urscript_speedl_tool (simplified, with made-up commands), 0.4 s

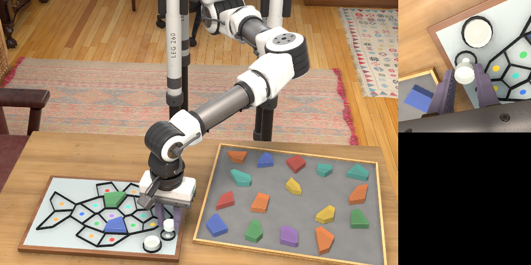R -66 889 864, 0 100 1, -97 0 25, 26. Base. Camera 946, 0 60 80, 100 0 0

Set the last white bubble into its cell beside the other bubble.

speedl(in_tool([0.005, 0.008, 0.004, 0.00, 0.00, 0.00]), a=5)
rq_move(215)
set_base([0.000, 0.000, 0.000])
